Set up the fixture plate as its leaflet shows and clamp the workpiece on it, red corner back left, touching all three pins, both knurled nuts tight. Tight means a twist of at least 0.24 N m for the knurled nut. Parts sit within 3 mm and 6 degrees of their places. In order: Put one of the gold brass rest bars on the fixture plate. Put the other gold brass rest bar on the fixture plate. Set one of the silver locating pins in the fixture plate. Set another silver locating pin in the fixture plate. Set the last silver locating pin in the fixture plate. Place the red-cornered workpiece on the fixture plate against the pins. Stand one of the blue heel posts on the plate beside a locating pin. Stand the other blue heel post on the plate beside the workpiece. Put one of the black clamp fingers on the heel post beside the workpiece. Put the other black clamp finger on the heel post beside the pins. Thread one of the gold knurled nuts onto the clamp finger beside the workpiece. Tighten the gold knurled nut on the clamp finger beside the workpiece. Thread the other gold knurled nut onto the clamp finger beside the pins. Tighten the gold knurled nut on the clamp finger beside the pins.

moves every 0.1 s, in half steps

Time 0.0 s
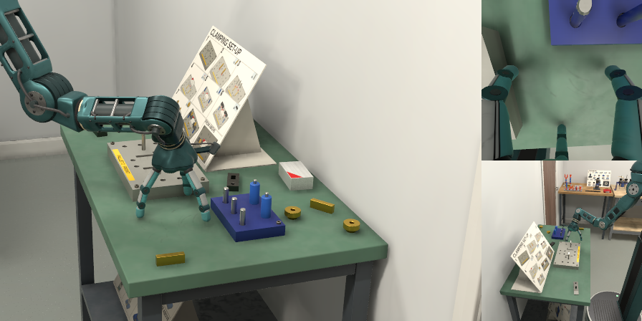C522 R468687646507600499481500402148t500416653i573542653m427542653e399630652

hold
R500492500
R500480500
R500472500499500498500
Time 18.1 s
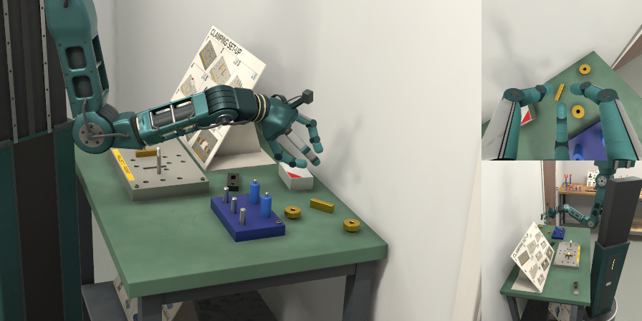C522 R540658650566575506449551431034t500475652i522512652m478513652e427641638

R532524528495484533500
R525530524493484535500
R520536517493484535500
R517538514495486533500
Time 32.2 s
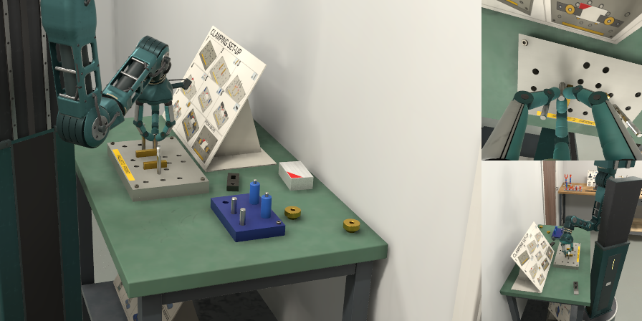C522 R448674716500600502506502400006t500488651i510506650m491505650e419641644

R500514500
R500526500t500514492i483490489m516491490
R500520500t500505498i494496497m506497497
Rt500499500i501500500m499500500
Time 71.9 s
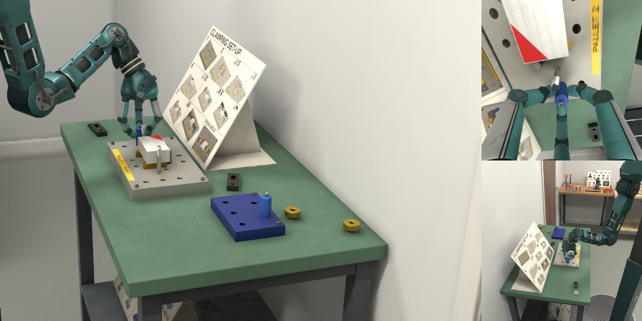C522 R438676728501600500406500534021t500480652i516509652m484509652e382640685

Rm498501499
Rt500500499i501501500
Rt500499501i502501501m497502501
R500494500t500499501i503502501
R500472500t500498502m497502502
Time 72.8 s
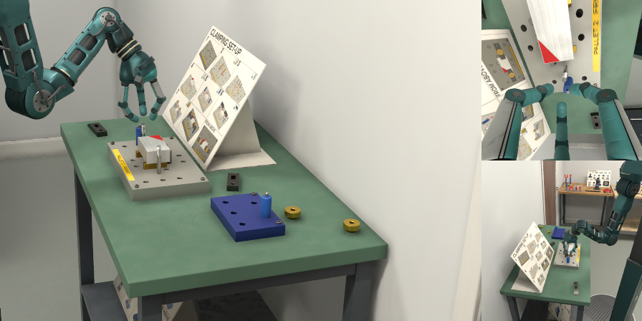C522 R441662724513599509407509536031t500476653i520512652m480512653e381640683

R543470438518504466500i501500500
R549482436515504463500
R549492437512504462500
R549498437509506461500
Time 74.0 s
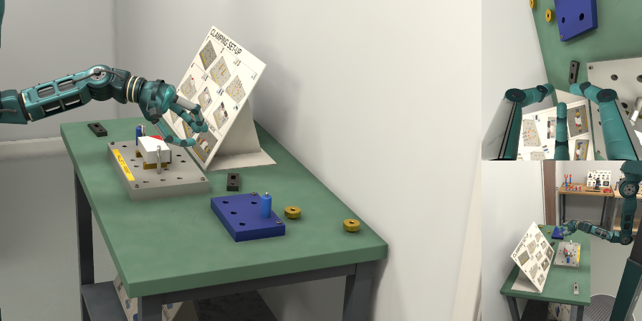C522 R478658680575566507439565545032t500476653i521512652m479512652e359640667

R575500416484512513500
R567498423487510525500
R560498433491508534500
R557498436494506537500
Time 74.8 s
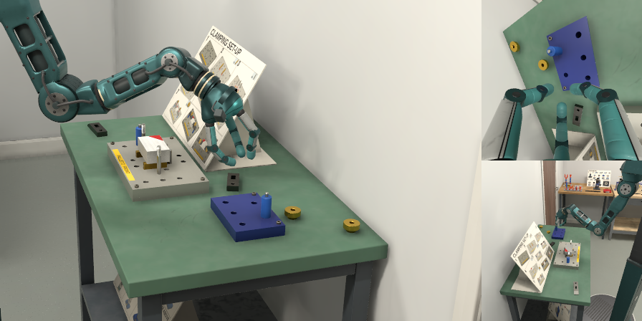C522 R503658649535593495418533547032t500476653i521512652m479512652e404635668

R557504436503504538500
R556510437505504537500
R553516440507504536500
R539526455506502530500
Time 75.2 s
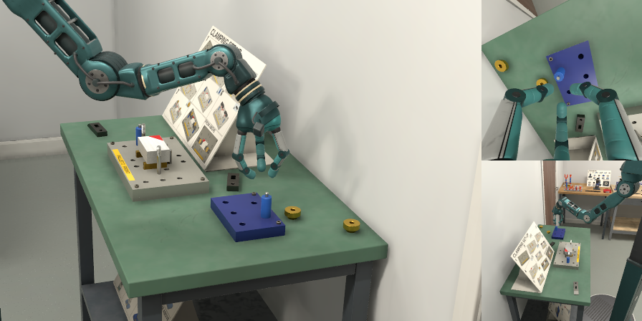C522 R514661636508600499414507550032t500476653i521512652m479512652e428620660

R523534473505502522500
R510526489502502510500
hold
hold
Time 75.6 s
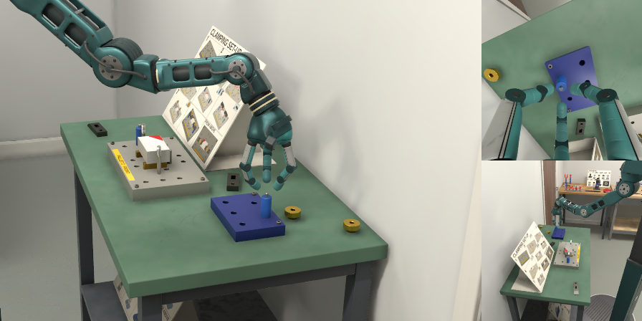C522 R516665634500600500414500550032t500476653i521512652m479512652e436611657

hold
R501526502
R503550501t500503500i498499500m502499500
R501556502t500505500i496498500m504497500
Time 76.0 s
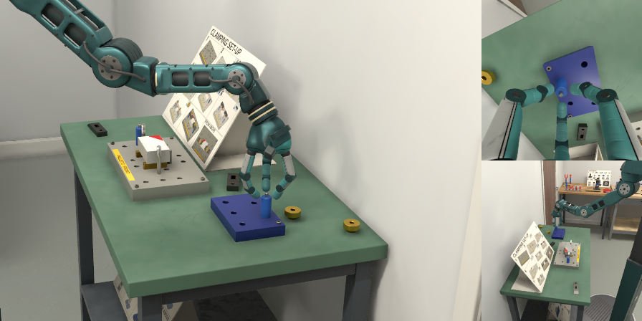C522 R516672634501600500414500550030t500477653i520512652m480512652e436611657

R503546501t500505500
R501526502i496498500m504498500
R500508500500500500500t500504498i495497498m505497498
Rt500501500i499499500m501499500
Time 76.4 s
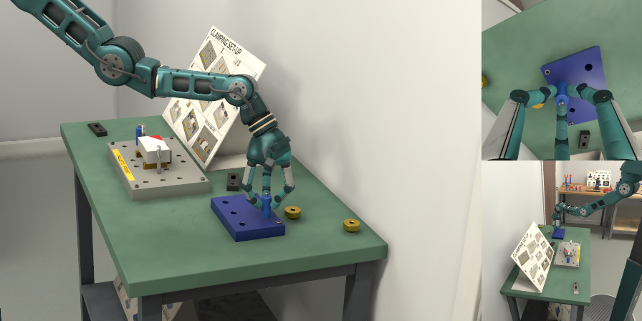C522 R516677634500600500414500550019t500482652i516509652m485509652e437610657

Rt500505498i495497498m506497497
Rt500512494i486492492m515491491
R498500501t500520489i477486484m524486484
Rt500520489i476486484m524486484
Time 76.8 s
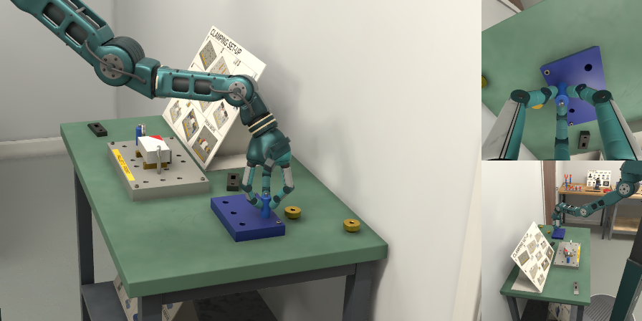C522 R516677634500600500414500550015t500484651i514508651m487508651e436610657

R500494500m522487485
R500472500t500514493i483490490m515491491
R498450501498500496500t500513494i484491491m515492492
R483452512496504486500
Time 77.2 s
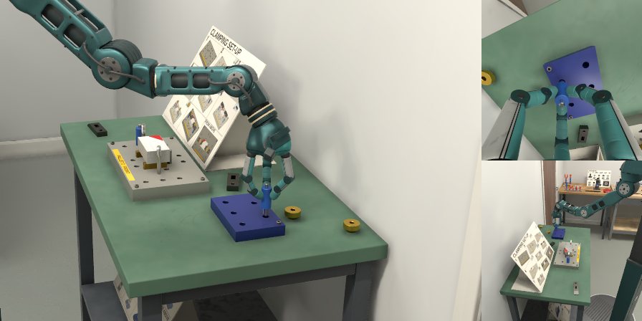C522 R516670635503600499414503551016t500484651i515508651m487508651e435612657

R465466524495506478500t500515493i482489489m517490490
R451476532495508474500t500518490i478487486m521488486
R441484536496510469500t500519490i477486485m522487485
R435492541496510465500t500519489
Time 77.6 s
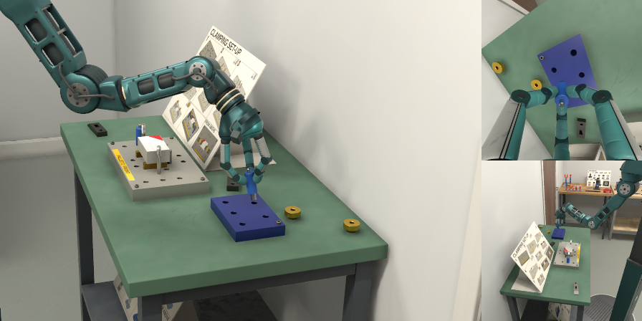C522 R505666642524597495420523556015t500484651i514508651m487508651e417628663

R435496541498508464500
R431496543500508465500
R428498546502510469500
R424500550506510478500
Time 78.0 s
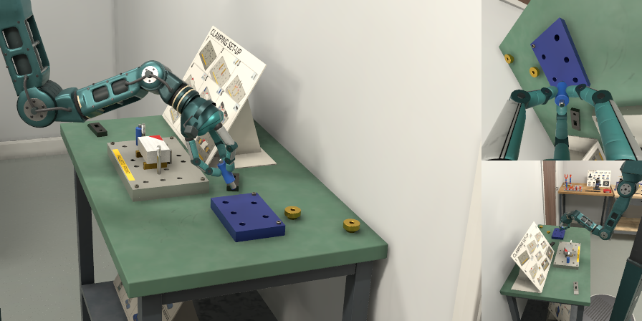C522 R491665651547588492432541561015t500484651i514508651m487507651e391639669

R419500554511510495500
R423500553512510512500
R433500546512510528500
R442502542511510535500
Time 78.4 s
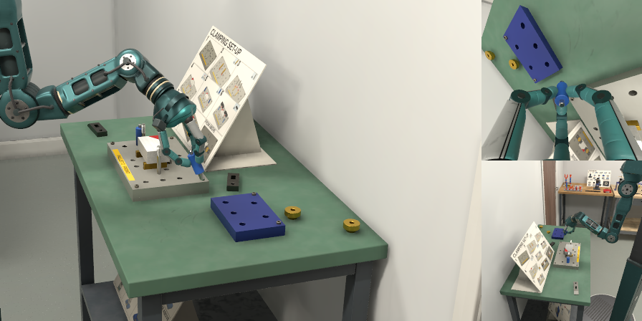C522 R474665662537593496434529569015t500484651i514508651m487507651e380641671

R446502541509510537500
R444504542508508540500
R442504542506508539500
R447508538504508535500
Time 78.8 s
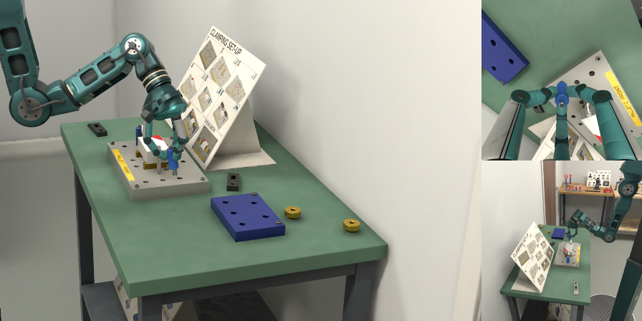C522 R462666671512599499434509575015t500484651i514508651m487507651e384641673

R462516527503506527500
R478518516502504519500
R492510508500502511500
hold
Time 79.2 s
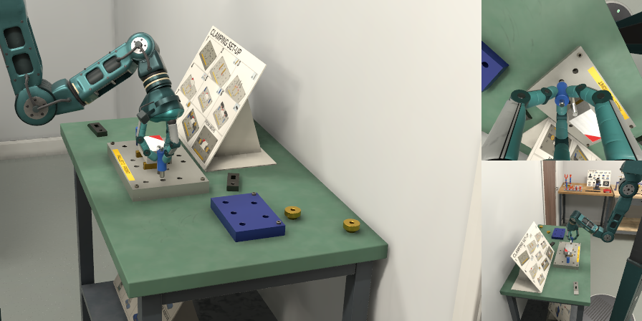C522 R457669674501600500436501577015t500484651i514508651m487507651e387640674

hold
Ri477486484
R500500500
R503504501
R503506501
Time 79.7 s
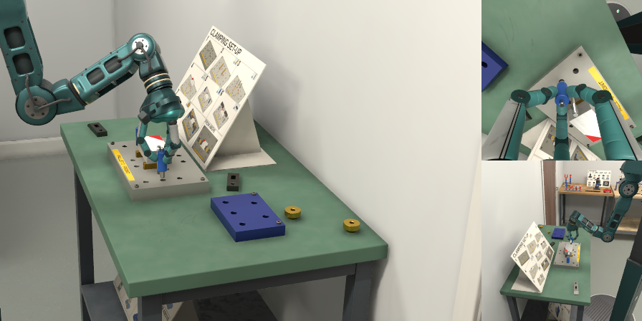C522 R457670674500600500436500577015t500484651i514508651m487507651e387640674

R501508502
R500510500
R500510500i477485484
R500508500i477485484
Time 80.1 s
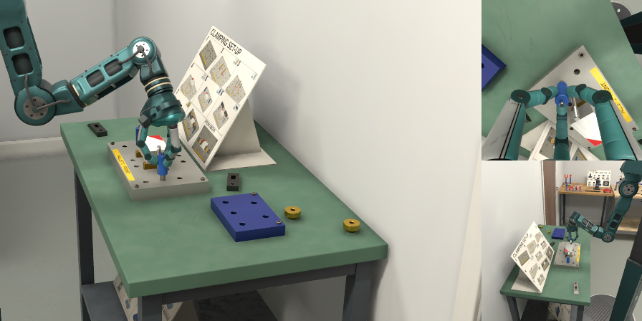C522 R458672674500600500436500577015t500484651i514508651m487507651e387640674

Ri477485484
Ri477485484m522488485
Ri477485484
Ri477485484
R499504498i477485484
R497516499i477485485m522488486
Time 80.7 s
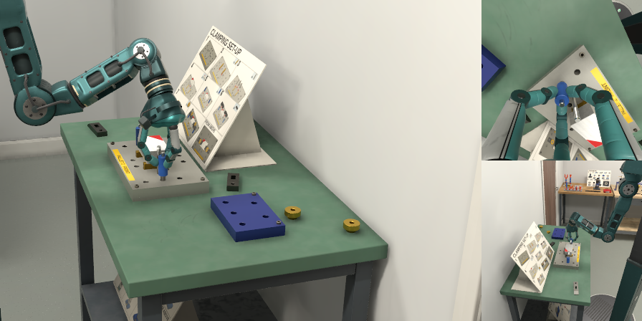C522 R458673674500600500436500577015t500484651i514508651m487507651e386640674

R498520501t500511495i487491492m513493493
R498512501t500501500i499499500m501499500
Rt500499500i501500500m499500500
Rt500499500i501501500m499501500
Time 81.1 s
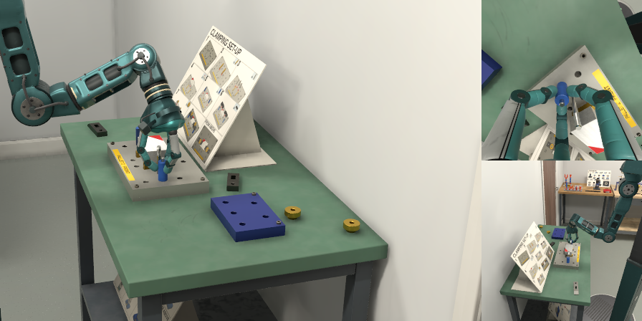C522 R457676674501600500436500577018t500482652i516509652m486508652e385640674

Rt500498499i501501499m499501499
Rt500498499i502501499m498501499
Rt500497499i502501499m498501499
Rt500498500i501501500m498501500
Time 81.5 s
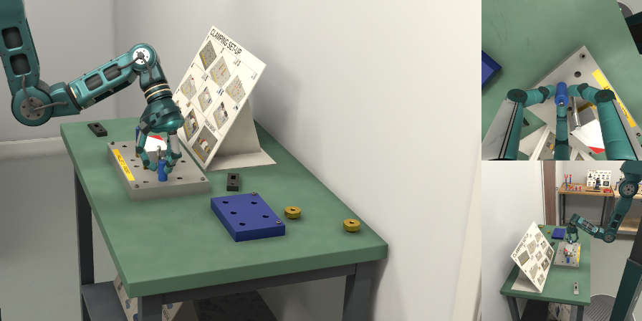C522 R457676674500600500436500577023t500480651i517510651m484509651e385640674

R502488499i501501501m498501501
R502466499t500498501i502501501m497502501
R505450502499502494500t500493501i506504501m493504501
R516450506501502482500t500488501i511506501m488507501
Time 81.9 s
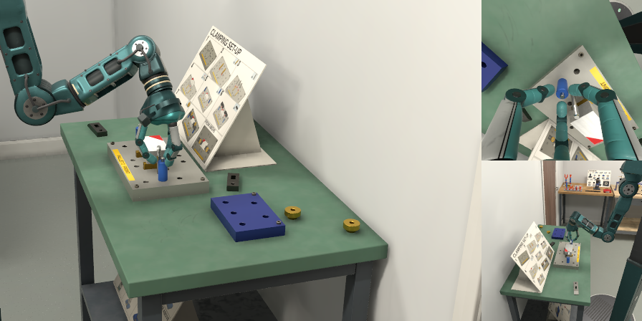C522 R458670674502600500436502577029t500477652i520511652m481511652e387640674

R527458512503504471500
R539472514503504466500t500493500
R546484517505504465500
R549492518507506465500
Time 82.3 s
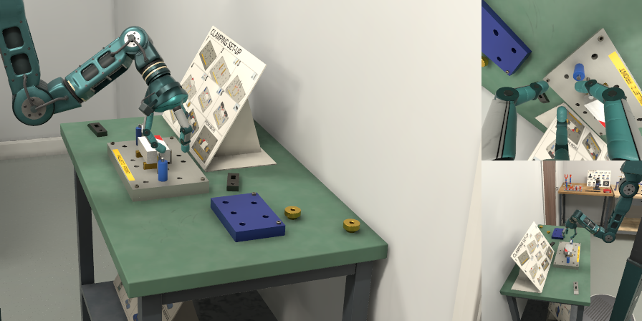C522 R466663677525597501440514579051t500466652i529517652m471517652e385640674

R552496519507506465500
R557498521507504466500
R567502524507504475500
R579506527506506493500
